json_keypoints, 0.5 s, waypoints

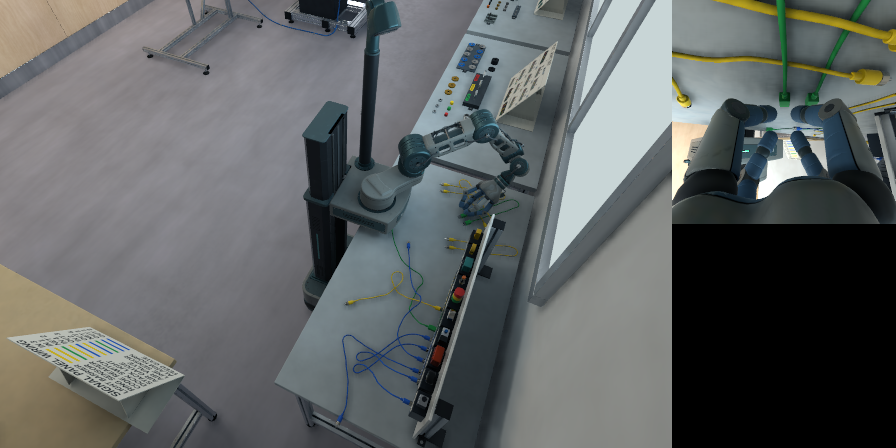R 413 161 50, -52 -52 -68, 17 -84 52, 33, tips 0 -26 157, 26 0 157, 0 27 158, -26 0 157. Base. Camera 358 -1026 1385, -25 54 -81, 91 42 -1
{"arm": {"points": [475.0, 223.7, 131.9, 408.5, 183.5, 36.6, 417.4, 138.7, 64.3], "thumb": [0.0, -26.0, 157.3], "index": [25.7, 0.0, 157.0], "middle": [0.0, 26.5, 157.8], "ring": [-26.3, 0.0, 157.2]}, "base": [0.0, 0.0, 0.000]}

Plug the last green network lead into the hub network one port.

{"arm": {"points": [476.9, 223.5, 105.9, 407.1, 179.8, 15.0, 416.2, 137.7, 42.6], "thumb": [0.0, -23.5, 157.3], "index": [23.7, 0.0, 157.0], "middle": [0.0, 23.4, 157.3], "ring": [-24.1, 0.0, 157.2]}, "base": [0.1, 0.0, 0.000]}
